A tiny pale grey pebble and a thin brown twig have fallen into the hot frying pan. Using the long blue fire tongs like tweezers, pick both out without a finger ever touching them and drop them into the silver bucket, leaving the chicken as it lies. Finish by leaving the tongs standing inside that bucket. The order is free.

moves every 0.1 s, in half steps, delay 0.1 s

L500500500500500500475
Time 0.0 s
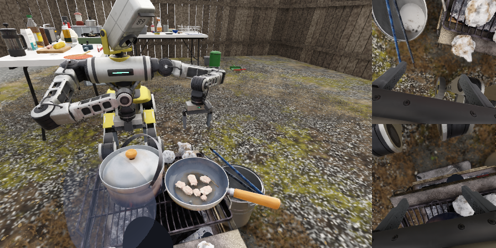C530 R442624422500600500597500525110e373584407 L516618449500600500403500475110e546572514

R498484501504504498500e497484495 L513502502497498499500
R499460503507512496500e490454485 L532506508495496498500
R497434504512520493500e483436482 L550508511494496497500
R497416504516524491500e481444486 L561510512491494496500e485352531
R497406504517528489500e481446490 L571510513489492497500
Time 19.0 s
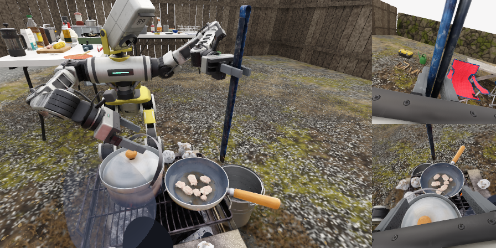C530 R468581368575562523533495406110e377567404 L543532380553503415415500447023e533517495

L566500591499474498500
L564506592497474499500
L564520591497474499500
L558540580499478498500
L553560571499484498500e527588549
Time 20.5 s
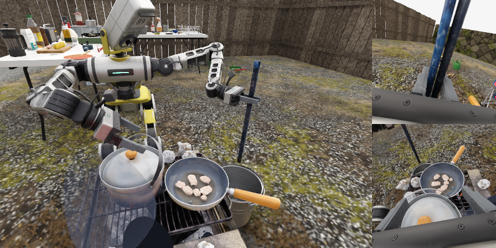C530 R468581368575562523533495406110e377567404 L578576429580500440440500420023e543543525

L500608500
L500606500
L500606500
L499604498
L499590498
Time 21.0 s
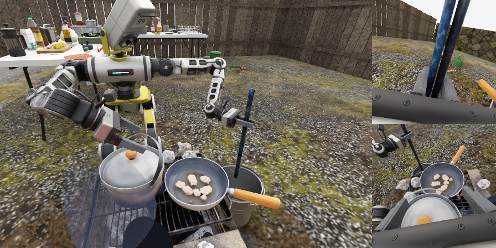C530 R468581368575562523533495406110e377567404 L578604429581500441441500419023e546563519

L500568500
L500538500
hold
hold
L500498500
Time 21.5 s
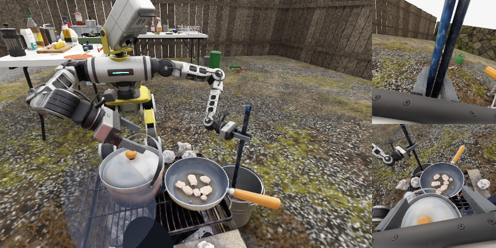C530 R468581368575562523533495406110e377567404 L578620429581500441441500419023e545575517

hold
L500500500500500500510
L500500500500500500506
L500498500
hold
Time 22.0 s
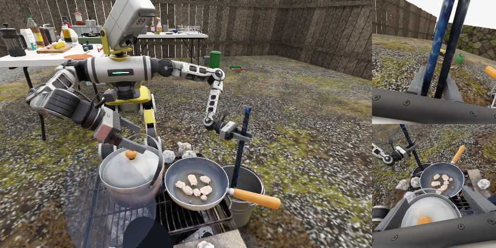C530 R468581368575562523533495406110e377567404 L578620429581500441441500419034e545575517

hold
hold
L500500500
hold
L500492500
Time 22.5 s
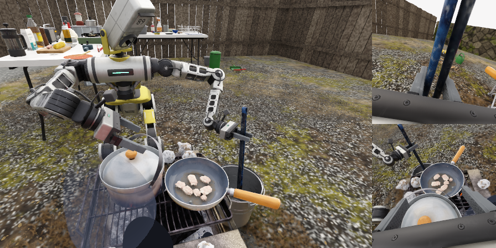C530 R468581368575562523533495406110e377567404 L578620429581500441441500419030e545575517

L500472500
L500444500
L500414500
L502394499
L502388499
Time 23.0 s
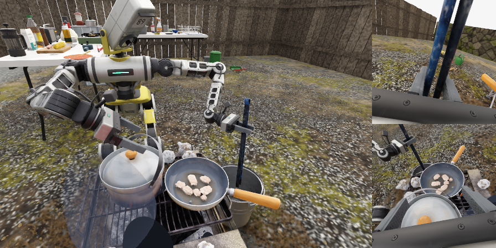C530 R469581368575562523533495406110e377567404 L578606429581500441441500419030e546567518

L500388500
L500388500e486416517
L500388500e481418515
L499390498
L499388498499500498500
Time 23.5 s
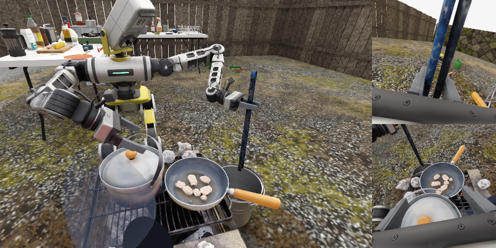C530 R468581368575562523533495406110e377567404 L578577429581501441441500419030e544544523

L498390496
L495390491e475448516
L488392482500504500500e476454506
L482396471500506500500e481462499
L474398462500506500500e487466489
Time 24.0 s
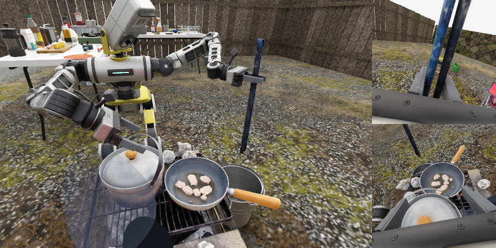C530 R468581368575562523533495406110e377567404 L576548426580500440440500420030e537529528

L468404454499508498500e488462475
L458416445499510498500e487458464
L451434436500512500500e483454452
L438458425500514500500e482454439
L430476418499514498500e482458430
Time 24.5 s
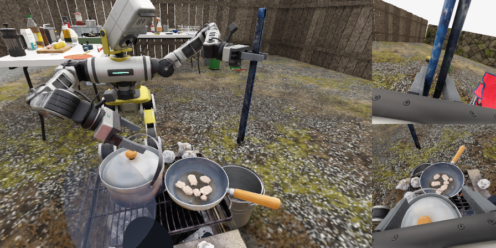C530 R468581368575562523533495406110e377567404 L566527411575500433433500425030e533519521

L427490412499514498500e481462424
L424498412500516500500e484474422
L425498413500516500500e490490423
L426498415498516501500e497506424
L425498413499516498500e502518421
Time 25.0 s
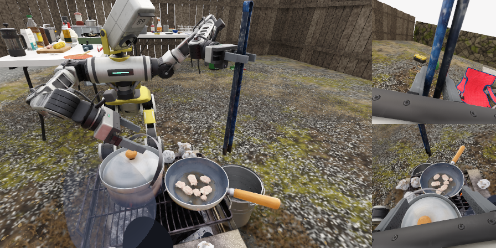C530 R468581368575562523533495406110e377567404 L546525388565500424424500435030e529510500

L426498415499516498500e502524421
L428498414500516500500e500528420
L428498414500516500500e495532421
L427502417499516498500e488536420
L431514419497516499500e479530425
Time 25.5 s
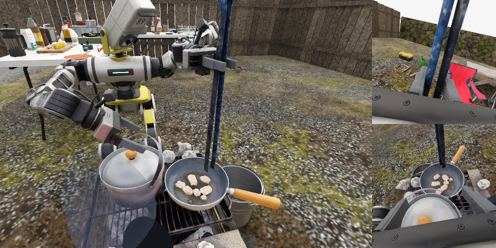C530 R468581368575562523533495406110e377567404 L526526365554501416416500446030e528516478

L437530427497514499500e472522433
L450540443499510498500e476524445
L468538463500506500500e489532460
L485526481e501530477
L494510494
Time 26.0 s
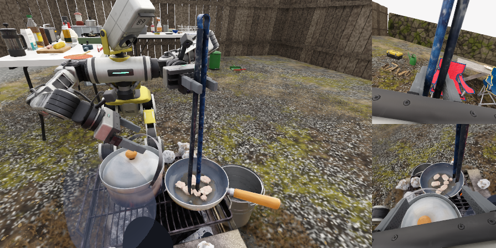C530 R468581368575562523533495406110e377567404 L513534350546500411411499454030e522524462

hold
L500498500
hold
L500502500
L500508500503502501500
L504520498
L506538499505500502500
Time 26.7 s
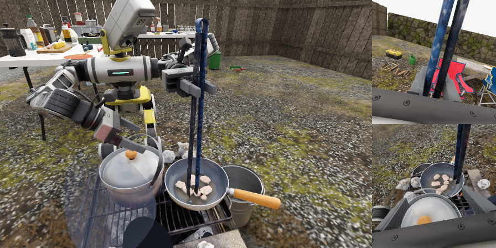C530 R468581368575562523533495406110e377567404 L512536349545501411411500455030e523527461

L505550497506498503500
L505540497
L504524498503500501500
L501510502
L498504501
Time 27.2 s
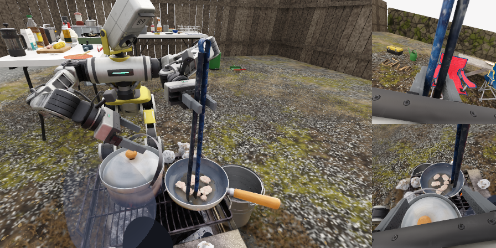C530 R469581368575562523533495406110e377567404 L514545349546505411411500454030e523529459

L500500500
hold
L500500500
L497504499
L496508497
L497512499
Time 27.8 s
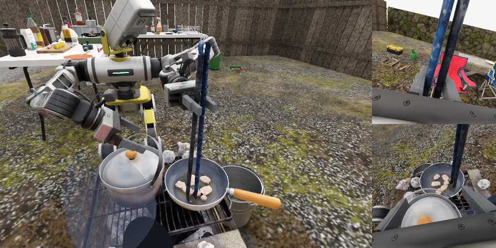C530 R468581368575562523533495406110e377567404 L513547349546505411411500454030e523530459

L500512500
L500512500
L500510500
L500512500
L500510500
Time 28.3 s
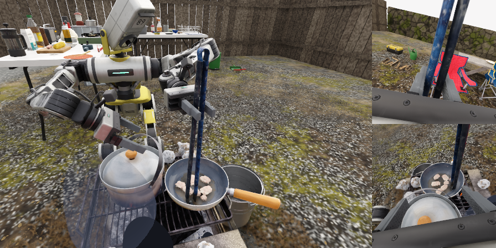C530 R468581368575562523533495406110e377567404 L513550348546505411411500454030e524531458

hold
L500508500
hold
hold
L500504500500500500490
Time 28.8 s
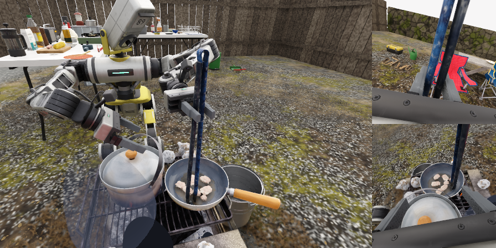C530 R468581368575562523533495406110e377567404 L513551348546505411411500454030e524531458

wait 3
L500502500500500500494
hold
hold
L500494500
L500484500
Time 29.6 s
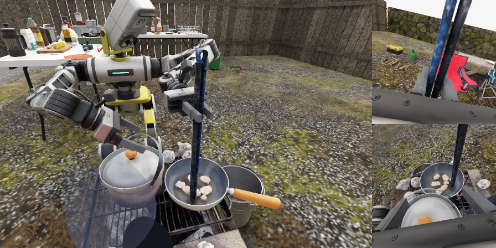C530 R468581368575562523533495406110e377567404 L513551349546505411411500454024e524531458

L500468500
L499456498
L499444498
L500436500e499482510
L501438502e500488509
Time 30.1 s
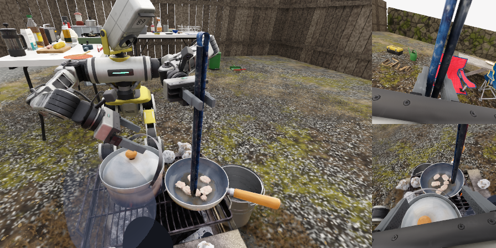C530 R468581368575562523533495406110e377567404 L513539348546505411411500454024e523527460

L501450502e501492506
L500470500
hold
hold
hold
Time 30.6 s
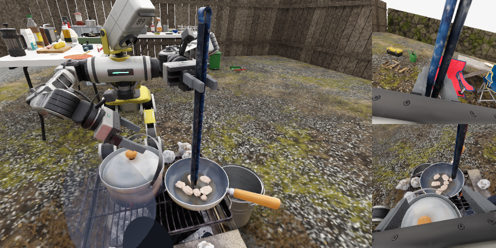C530 R468581368575562523533495406110e377567404 L513532348546505411411500454024e523526461

L515490519
L533482543500496500500
L552480565498494501500
L560488576498492501500
L570492585499490498500
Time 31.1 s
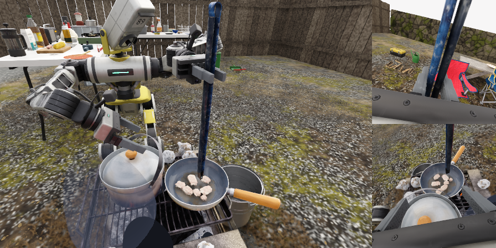C530 R468581368575562523533495406110e377567404 L521530358548505412412500452024e528525468

L569496588499490498500
L569498588497490499500
L569498588497490499500
L571500587500490500500
L572500588500488500500
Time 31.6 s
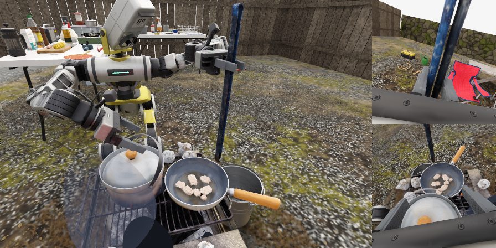C530 R468581368575562523533495406110e377567404 L539529382555503417417500444024e540531490

L570500589497488499500
L569502588497490499500
L568516586499490498500
L566532582499490498500
L558554573498492501500
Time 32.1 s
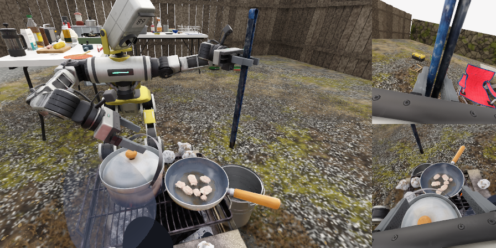C530 R468581368575562523533495406110e377567404 L557531405563501422422501437024e546547511

L551570563498492501500
L544582556e481588561
L541588553500494500500
L540590551500494500500
L538592543500494500500
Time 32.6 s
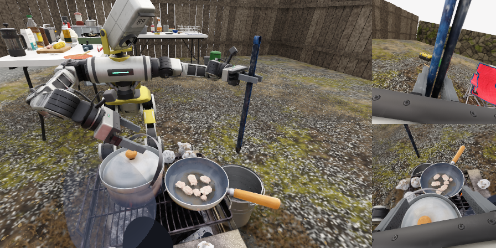C530 R468581368575562523533495406110e377567404 L571554422568500427427500432024e541576531

L534598534502496504500e467550543
L531602524505496504500e472538532
L525606509506498506500e482528517
L520608496507498508500e491522500
L518610488508498510500e497520490
